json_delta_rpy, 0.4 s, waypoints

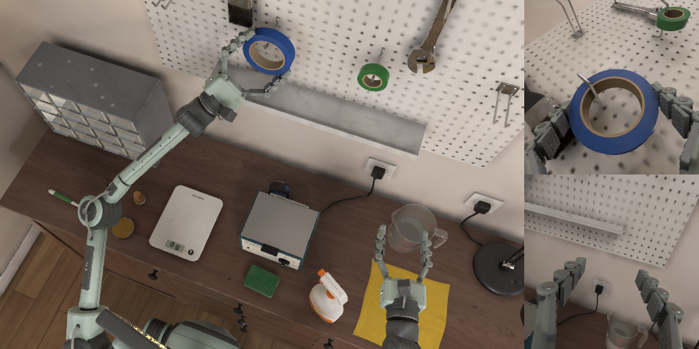R 550 -408 439, 97 21 -9, 21 -98 -1, 78. L 773 -10 631, 62 -57 55, -6 -72 -69, 107. Camera 142 -235 1442, 39 15 -91, 36 -93 0

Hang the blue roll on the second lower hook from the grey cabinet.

{"right": {"position": {"x": -0.1, "y": 0.1, "z": 0.1}}, "left": {"position": {"x": -0.2, "y": 0.2, "z": -1.5}, "rotation": {"roll": 0.0, "pitch": -0.1, "yaw": -0.1}, "grip": 1.00}}
